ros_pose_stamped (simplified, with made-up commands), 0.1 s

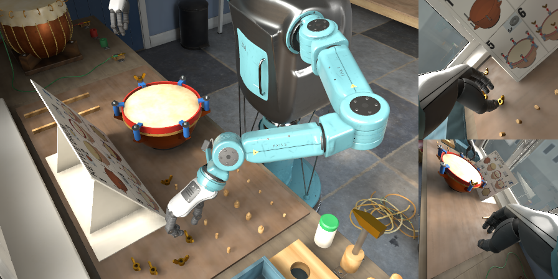R 502 -330 211, 0 0 -100, 62 78 0, 26, tips 15 26 125, 24 67 126, 6 67 125. L 572 445 69, -1 0 -100, -99 -15 1, 27, tips 15 -26 124, 24 -68 125, 7 -68 125. Base. Camera 727 934 790, -30 -68 -67, -91 41 -1
right_pose: {position: {x: 0.5017, y: -0.3295, z: 0.2115}, orientation: {x: 0.330, y: 0.944, z: 0.002, w: 0.001}}
right_gripper: {position: 0.0263}
right_thumb: {thumb_x: 0.0148, thumb_y: 0.0261, thumb_z: 0.1245}
right_index: {index_x: 0.0239, index_y: 0.0675, index_z: 0.1256}
right_middle: {middle_x: 0.0062, middle_y: 0.0674, middle_z: 0.1251}
left_pose: {position: {x: 0.5720, y: 0.4453, z: 0.0690}, orientation: {x: 0.760, y: -0.650, z: -0.001, w: 0.004}}
left_gripper: {position: 0.0265}
left_thumb: {thumb_x: 0.0151, thumb_y: -0.0263, thumb_z: 0.1241}
left_index: {index_x: 0.0239, index_y: -0.0680, index_z: 0.1254}
left_middle: {middle_x: 0.0066, middle_y: -0.0676, middle_z: 0.1249}
base: {forward: 0.0000, left: 0.0000, turn_left: 0.000}

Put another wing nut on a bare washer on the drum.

right_pose: {position: {x: 0.5016, y: -0.3296, z: 0.2114}, orientation: {x: 0.330, y: 0.944, z: 0.002, w: 0.001}}
right_gripper: {position: 0.0266}
right_thumb: {thumb_x: 0.0147, thumb_y: 0.0265, thumb_z: 0.1245}
right_index: {index_x: 0.0239, index_y: 0.0673, index_z: 0.1256}
right_middle: {middle_x: 0.0054, middle_y: 0.0677, middle_z: 0.1256}
left_pose: {position: {x: 0.5707, y: 0.4486, z: 0.0552}, orientation: {x: 0.770, y: -0.638, z: -0.002, w: 0.000}}
left_thumb: {thumb_x: 0.0152, thumb_y: -0.0259, thumb_z: 0.1242}
left_index: {index_x: 0.0239, index_y: -0.0682, index_z: 0.1254}
left_middle: {middle_x: 0.0065, middle_y: -0.0682, middle_z: 0.1250}
base: {forward: 0.0000, left: -0.0001, turn_left: 0.000}
